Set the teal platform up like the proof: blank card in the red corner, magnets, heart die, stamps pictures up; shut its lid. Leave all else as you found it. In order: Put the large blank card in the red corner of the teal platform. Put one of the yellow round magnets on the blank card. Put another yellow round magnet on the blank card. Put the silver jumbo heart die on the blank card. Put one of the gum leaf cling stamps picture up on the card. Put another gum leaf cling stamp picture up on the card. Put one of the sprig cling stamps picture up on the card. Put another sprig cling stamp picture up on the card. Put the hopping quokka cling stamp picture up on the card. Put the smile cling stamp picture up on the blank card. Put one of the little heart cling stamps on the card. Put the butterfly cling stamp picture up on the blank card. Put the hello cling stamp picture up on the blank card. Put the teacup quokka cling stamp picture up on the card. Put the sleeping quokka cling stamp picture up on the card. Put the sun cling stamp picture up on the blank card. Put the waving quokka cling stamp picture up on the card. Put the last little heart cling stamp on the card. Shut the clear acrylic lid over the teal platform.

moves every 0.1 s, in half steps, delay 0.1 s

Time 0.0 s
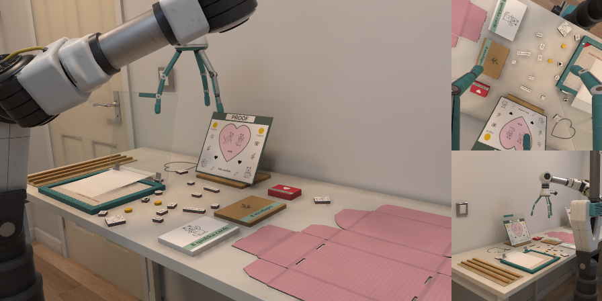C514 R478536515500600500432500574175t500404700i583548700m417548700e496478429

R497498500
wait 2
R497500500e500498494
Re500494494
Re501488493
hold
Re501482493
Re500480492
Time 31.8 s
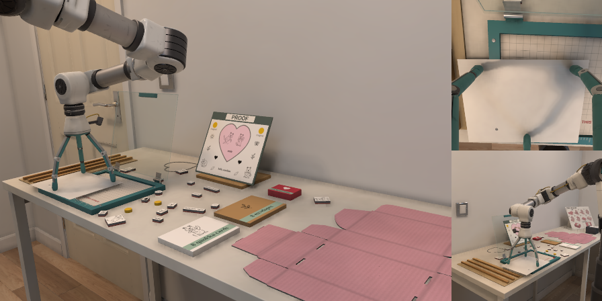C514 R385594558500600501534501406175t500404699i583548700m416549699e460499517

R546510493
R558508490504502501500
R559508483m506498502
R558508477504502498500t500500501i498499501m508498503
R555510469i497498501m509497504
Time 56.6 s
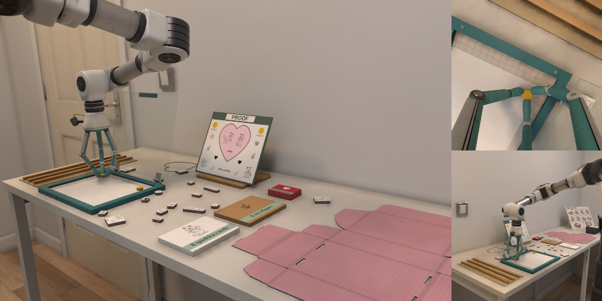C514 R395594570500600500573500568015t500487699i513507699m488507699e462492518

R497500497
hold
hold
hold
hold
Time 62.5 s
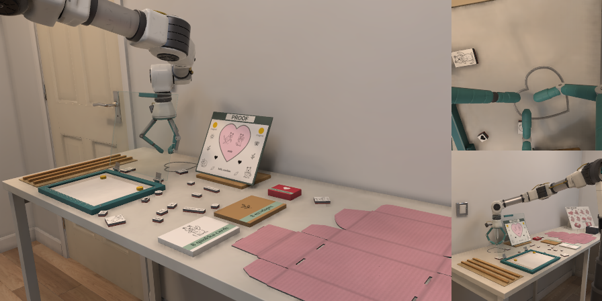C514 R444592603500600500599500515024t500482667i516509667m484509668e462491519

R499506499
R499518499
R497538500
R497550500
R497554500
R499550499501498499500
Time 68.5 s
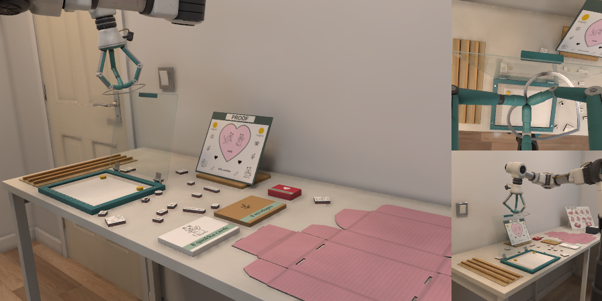C514 R416534569515599508526504404003t500492667i507504667m493504668e474472509

R452610427516592509500e513526477
R476626443515582511500
R492632455512572511500
R502638464512566511500
R510640468512562511500
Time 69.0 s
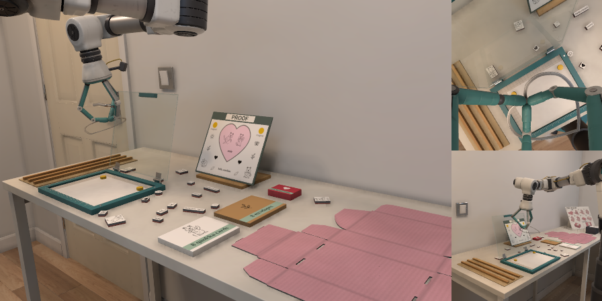C514 R410560558514599510469514406003t500492667i507504667m493504668e475478505

R511638472512558511500
R513634474510554509500i494494495
R510620480509544508500
R506602484507532507500
R502576491506520503500
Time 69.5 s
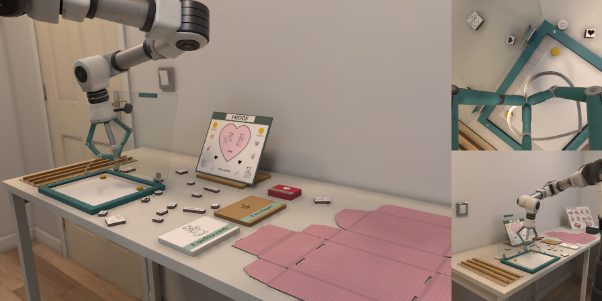C514 R413587554512599512437517424003t500492667i507504667m493504668e475486501

R501552496
R501528499
R499512499
hold
hold
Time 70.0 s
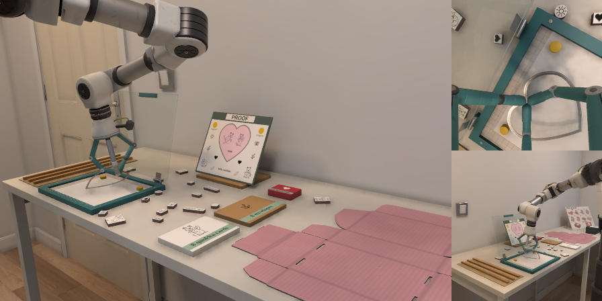C514 R413594553512598513433518428003t500492667i507504667m493504668e475489501

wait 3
R499508499499498501500
R500518500499496501500
R501532501
R501536501500496500500i494495496m506493495e493508505
R499534501
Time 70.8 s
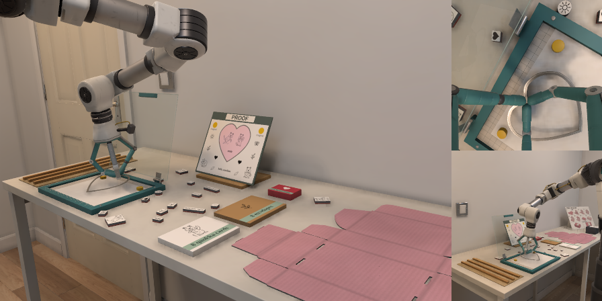C514 R413598554511599513435517426003t500492667i507504667m493504668e474490501

R499526499
R497516500
hold
R500500497
hold
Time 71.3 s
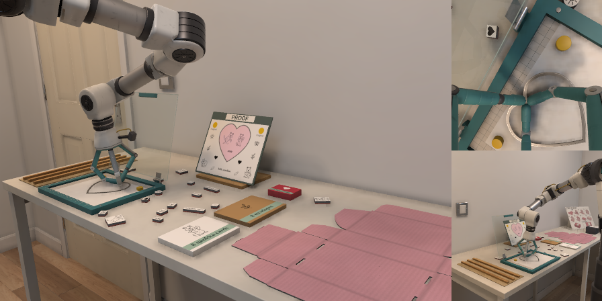C514 R413602554511599513435517426003t500491667i507504667m493503667e473492502

hold
Rt500503498i497497498m503497498
Rt500500501i499500500m501500500
Rt500499500i501501500m499501500
Rt500498500i502501500m498501500
Rt500497499i503501500m497501500
Rt500493500i507504500m493504500
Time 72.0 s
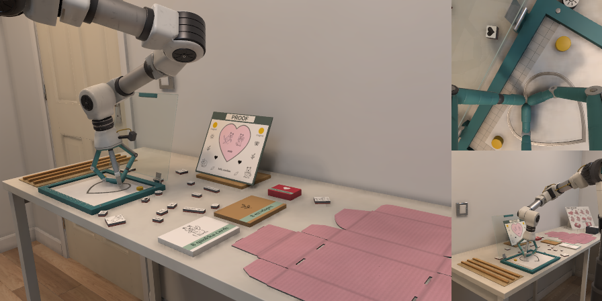C514 R413602554511599513435517426007t500490667i508504667m491504667e473491502

Rt500493500i508505500m493505500
hold
Rt500498500
hold
R499494499
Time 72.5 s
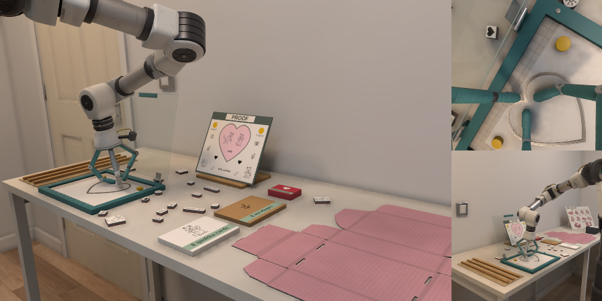C514 R413602554511599513435517426024t500482667i516509667m484509668e473491502

R497486497
R497474497
R496462496
R494458495
R494458495
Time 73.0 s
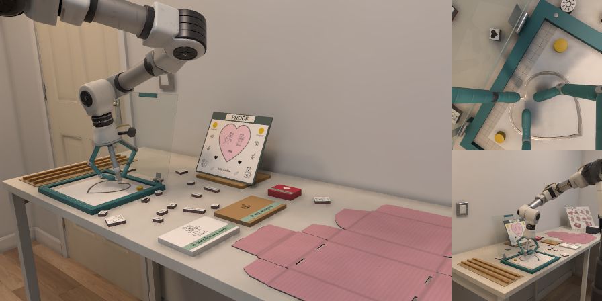C514 R413598554511599513435517426024t500482667i516509667m484509668e474490501

R496468496
hold
hold
hold
hold
R501494490504506498500
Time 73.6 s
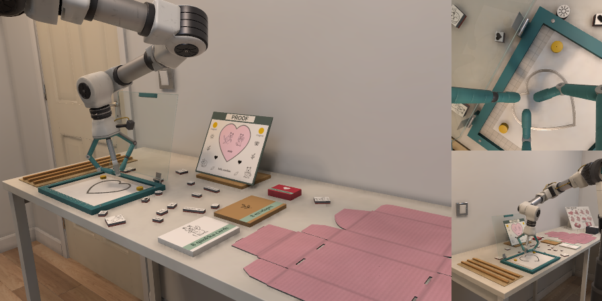C514 R413594553511599513435517426024t500482667i516509667m484509668e475488501

R508488483508516497500
R528476469511532499500
R552464458514550502500
R579454448519566503500
R595450440520578505500
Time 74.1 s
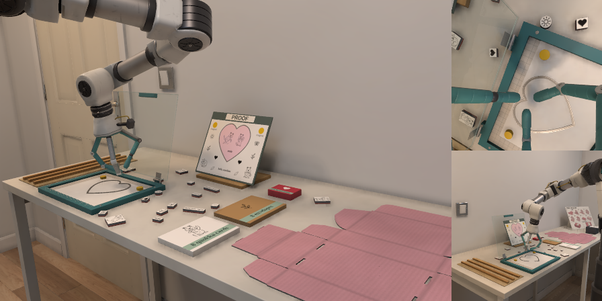C514 R420589548515597517419522445024t500482667i516509667m484509668e479483493

R597458440515574508500
R588470444505562512500
R569484457497542516500
R548492468491528516500
R527496482492514512500
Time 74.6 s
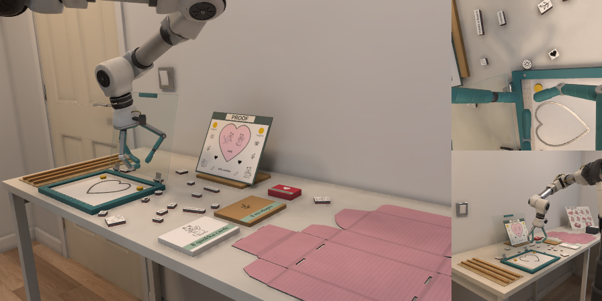C514 R437584538514598515403516483024t500482667i516509667m484509668e486467477

R511496491
hold
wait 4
R496498499
hold
R496498499
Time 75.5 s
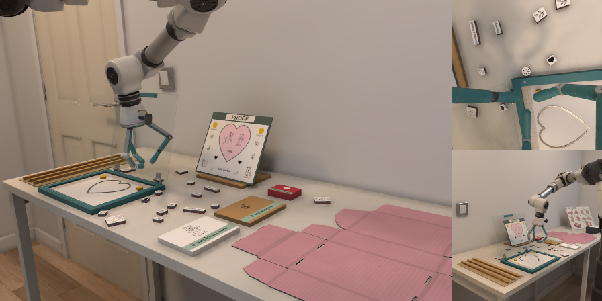C514 R439584536511599513402513485024t500482667i516509667m484509668e486466476

hold
hold
Rt500497504i502501504m498502504
Rt500480519i515509519m484510519
Rt500452530i540523530m460523530
Rt500437524i550529525m450529525
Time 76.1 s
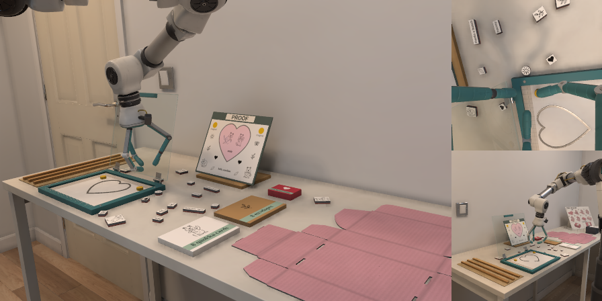C514 R438584537511599513402513485073t500456690i536521689m464521689e486466476

Rt500450510i541524511m459524511
Ri526515501m474515501
Rt500491499i513507499m487507499
hold
hold
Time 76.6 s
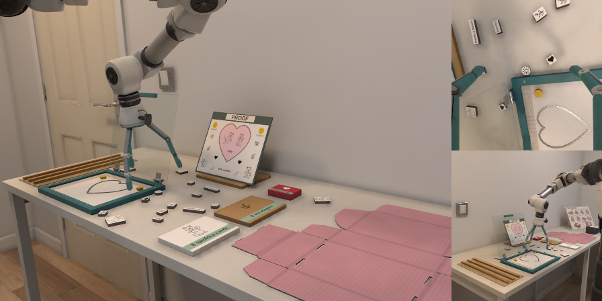C514 R438584537511599513402513485175t500404699i584548699m416548699e486466476

R508496488499500501500t500506500i494497500m506497500
R520496478497502503500t500512500i489494500m511494500
R543496455496504504500t500512500i490494500m510494500
R563498436493504507500t500512500i490494500m510494500
R588498415492506509500t500512500i490494500m510494500e503418416
R606496407488508513500t500512500i490494500m510495500
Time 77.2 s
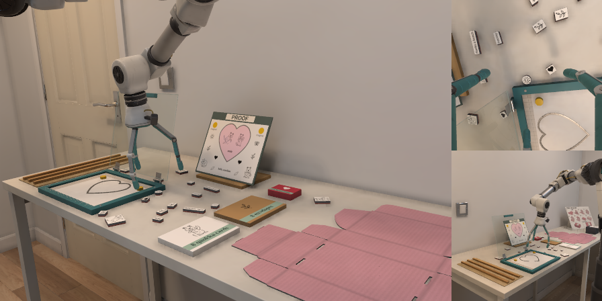C514 R446584529509599510401510486145t500421699i569539700m431540700e487456467

R623494420484522521500t500512500i490494500m510495500
R629492452477536525500t500512500i490494500m510494500
R612496522474538525500t500512500i489494500m510494500
R580502591473530521500t500512500i489494500m510494500
R543510638471516517500t500512500i489494500m510494500
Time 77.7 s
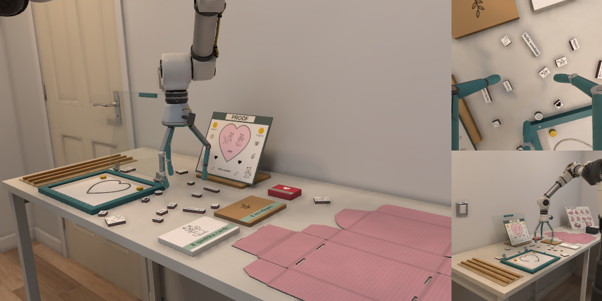C514 R469583519495600495400495504106t500442699i552530699m448530700e486450461

R514512655474506514500t500512500i489494500m510494500
R486510644479500508500t500512500i490494500m510494500
R470508621t500512500i490494500m510494500
R467512581494500500500t500512500i490494500m510494500
R474518547499500499500t500512500i490494500m511494500
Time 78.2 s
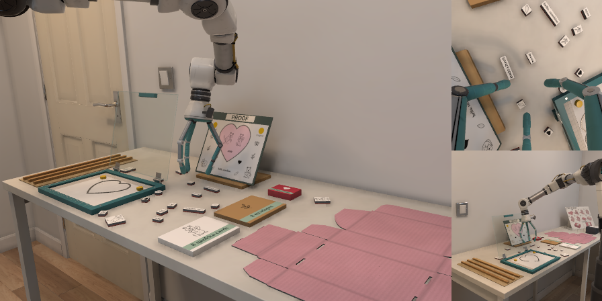C514 R470586546486597480401487510067t500462699i535520700m464521700e484473483

R484516518t500512500i490494500m511494500
Rt500505500i489494500m511494500
Rt500505500i495498500m505497500
Rt500504500i496498500m505497500
Rt500504499i496498499m504497499
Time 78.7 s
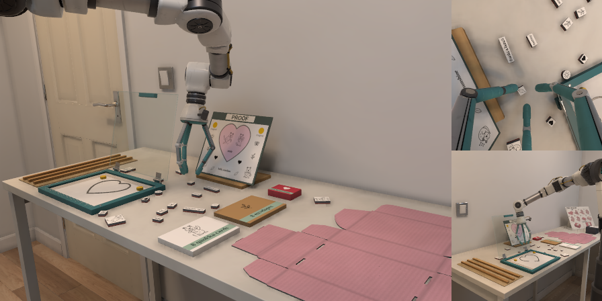C514 R468589550486597480401488510036t500476700i521512700m478513700e483476486

Rt500507498i490494497m510494497
Rt500500501i499499500m501500500
Rt500498501
R500496497
hold
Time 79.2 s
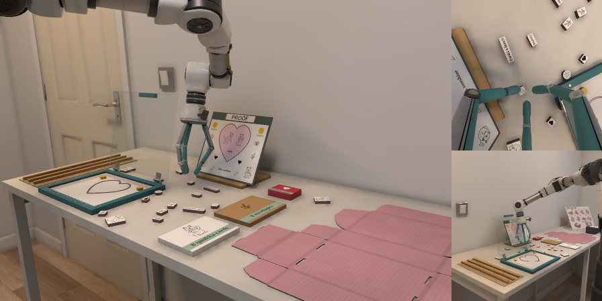C514 R468589550486597480401488510029t500479700i517510699m482511699e483475486

hold
hold
R497504497
R496514496
R493526493500502500500
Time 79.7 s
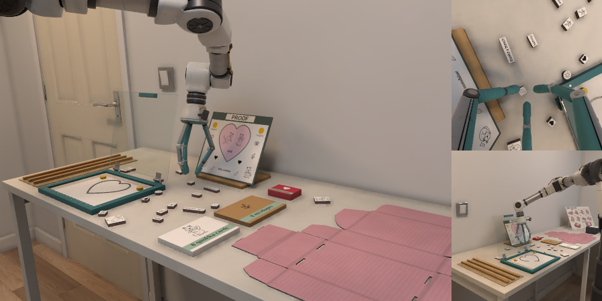C514 R468589550486597480401488510030t500478699i518510699m482511699e483476486

R494534492
R495532493
R497528495
hold
hold
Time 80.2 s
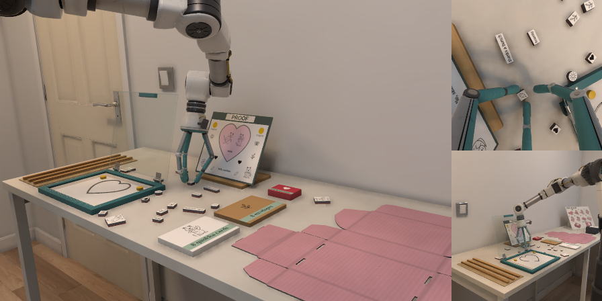C514 R467595550486597480401488511030t500478699i518510699m482511699e482478487

hold
hold
R497500497t500503500i498499500m502498500
R497502497t500505500i496498500m504497500
Rt500505500
R499502499t500505500i496498500m504498500
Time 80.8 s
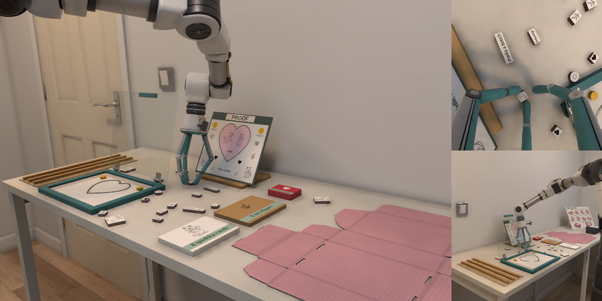C514 R467596550486597480401488511022t500483699i515509699m485509699e482479487

Rt500504499i496497499m505497499
Rt500506498i492495497m509495497
Rm508494497
Rt500506498i495497498m507493497
Rm505492498
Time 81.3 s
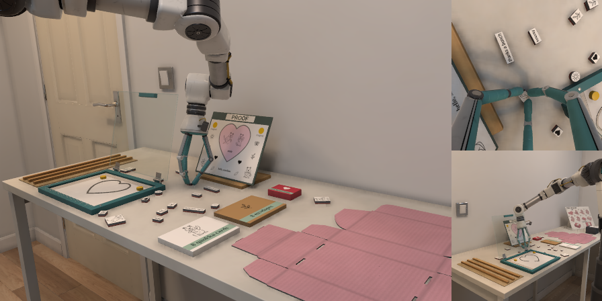C514 R467597550486597480401488511011t500486699i507504697m489509699e482479487

R497496497
R497484497
R499464499m505491497
R507432504504498501500t500503499i502501501m503493498
R517410502507490504500t500503500i503502502m502493499
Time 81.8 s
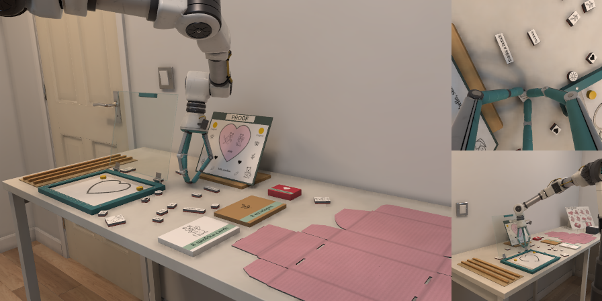C514 R468593550486597480401488510011t500486699i506503696m488509699e483477486

R532420461523460504500
R542450414536428505500
R541478373544402499500m504495498e520376373
R528486367545390495500e507382372
R493484389541386491500e497404393
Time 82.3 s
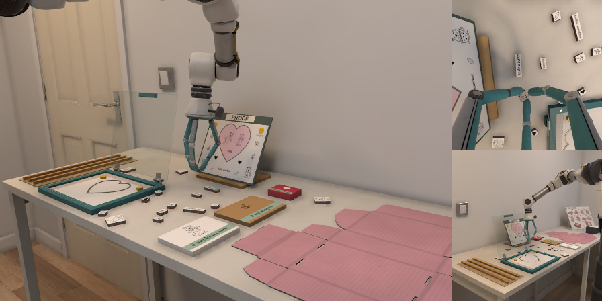C514 R476583536491600497408490461014t500485699i508505698m487508700e487456466

R453478418532382488500
R405470453522380488500
R370464480515380486500
R346460501512382487500t500503499
R335460510509382484500
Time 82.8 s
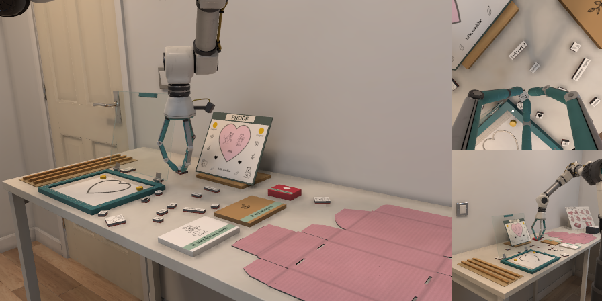C514 R458577526496599509469508405014t500485699i508505698m487508700e485446457

R332460513508382483500m503496498
R331464515508384483500t500504499m504495498
R331476515506388481500
R329492516503394479500
R330512519503402476500
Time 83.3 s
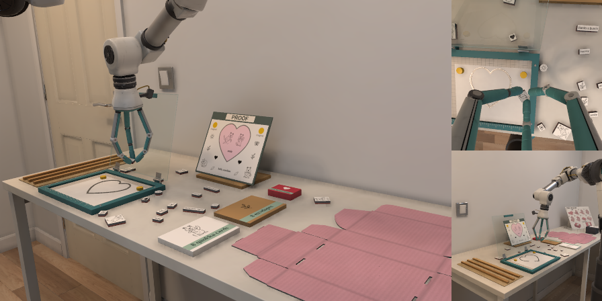C514 R424572529500599512549511414014t500485699i508505698m487508699e486460471

R331530523501410472500e448672666
R333542524503416470500
R335548521501418469500
R348552519500426470500
R368554515497436473500
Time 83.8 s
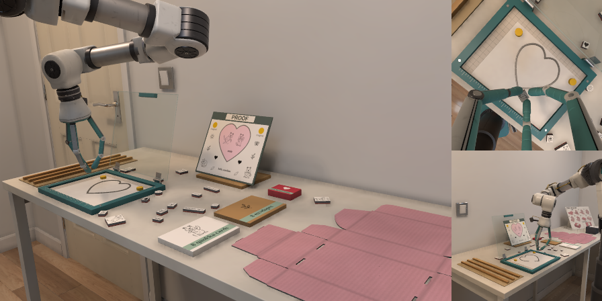C514 R392580535511598516591496458014t500485699i508505698m487508699e469495506

R409554512498456482500
R449548506499474489500
R482532502
hold
hold
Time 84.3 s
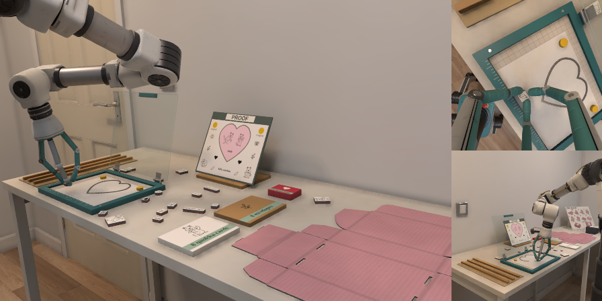C514 R381589537517597518597487477014t500485699i508505698m487508699e456507516

hold
hold
R498506496499500501500
R498516496499498501500
R500522497
R499524499
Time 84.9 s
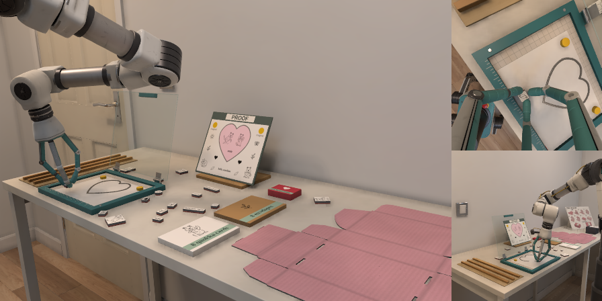C514 R381590537516597518597488478014t500485699i508505698m487508699e457507516

R499518499
R497514497
hold
hold
hold
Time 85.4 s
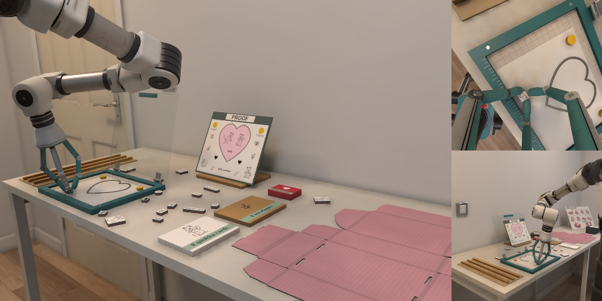C514 R381594537516597518597488478014t500485699i508505698m487508699e456508515

hold
Rt500502499m502498499
Rt500499500m500500501
Ri501501500m499500500
Rt500498500i502501500m498500500
Rt500498500i503501500m497501500
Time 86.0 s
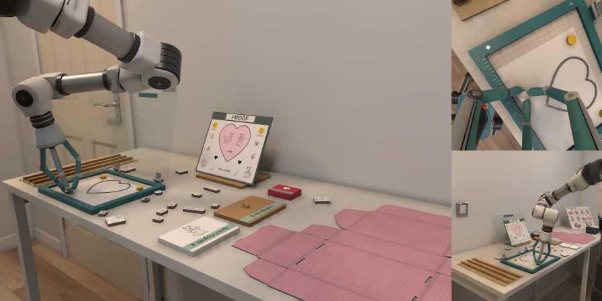C514 R381594537516597518597488478016t500483700i509505698m486509700e456508515

Rt500497500i503502500m497501500
Rt500495500i507504501m495503500
Rm494503500
Rt500496500i505503501m495503500
Rm496502500
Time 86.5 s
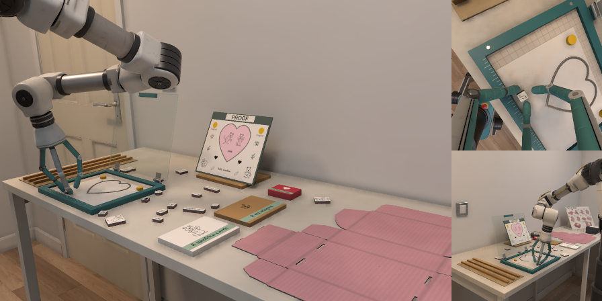C514 R381594537516597518597488478029t500478699i516509699m481511699e456508515

hold
Rt500500501i501501500m500500501
R497490497t500503499i497498499m503498499
R497476497t500505498i494496498m506496498
R505456491t500501500i501501500m502499500
R522436482499502501500t500498501
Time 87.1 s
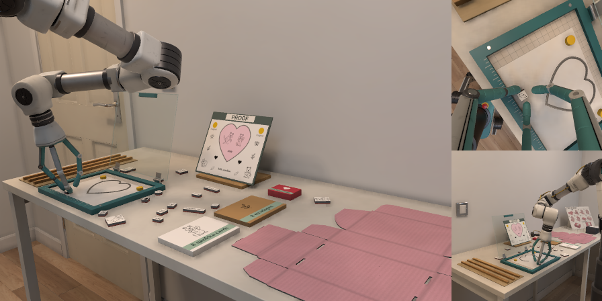C514 R381591537516597518597488478024t500481698i514508698m483509698e457507515

R555438469497504503500
R600456458496506504500
R633478450495508506500
R653490447493508507500
R657494448493510507500
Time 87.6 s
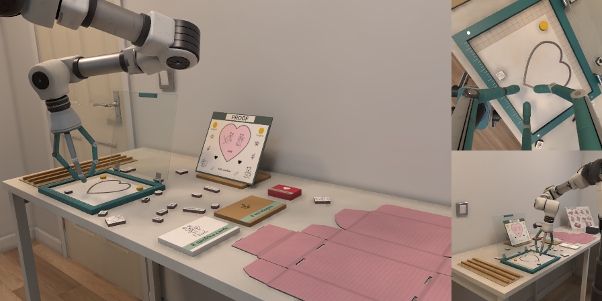C514 R400583529513598514596491475030t500478699i518511699m482511699e475490499

R656496449493510507500
R655496451493510507500
R656496452493508507500
R657496451493508507500e519358369
R659496449493510507500
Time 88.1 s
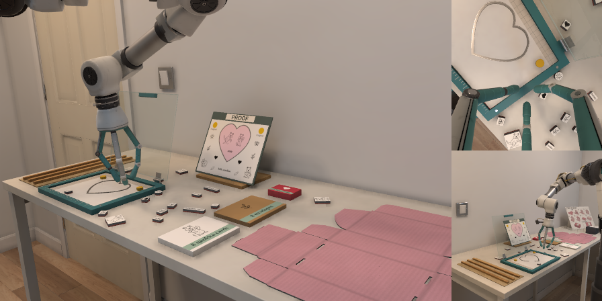C514 R433583518508599509595495469030t500478699i518511699m482511699e487460470

R657496451493510507500
R659496449493510507500
R657496451493510507500
R659496452493510507500e483438453
R652502454495508506500e488464462
